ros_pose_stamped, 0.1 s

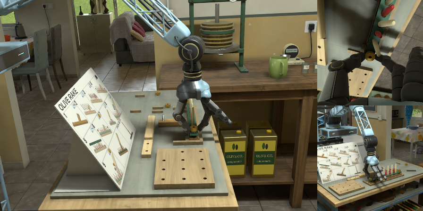R 880 -107 74, 1 0 -100, 97 26 1, 23, tips 0 -24 175, 30 115 165, 0 22 177, -30 121 161. Base. Camera 835 -1228 565, -6 94 -34, 100 5 -5
pose: {position: {x: 0.8801, y: -0.1069, z: 0.0737}, orientation: {x: 0.608, y: 0.794, z: 0.004, w: 0.002}}
gripper: {position: 0.0230}
thumb: {thumb_x: 0.0000, thumb_y: -0.0245, thumb_z: 0.1752}
index: {index_x: 0.0303, index_y: 0.1155, index_z: 0.1648}
middle: {middle_x: 0.0000, middle_y: 0.0218, middle_z: 0.1772}
ring: {ring_x: -0.0303, ring_y: 0.1206, ring_z: 0.1607}
base: {forward: 0.0000, left: 0.0000, turn_left: 0.000}

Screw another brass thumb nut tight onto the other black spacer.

pose: {position: {x: 0.8803, y: -0.1066, z: 0.0744}, orientation: {x: 0.762, y: 0.648, z: 0.003, w: 0.003}}
gripper: {position: 0.0080}
thumb: {thumb_x: 0.0000, thumb_y: -0.0177, thumb_z: 0.1733}
index: {index_x: 0.0303, index_y: 0.1110, index_z: 0.1683}
middle: {middle_x: 0.0000, middle_y: 0.0119, middle_z: 0.1743}
ring: {ring_x: -0.0303, ring_y: 0.1125, ring_z: 0.1672}
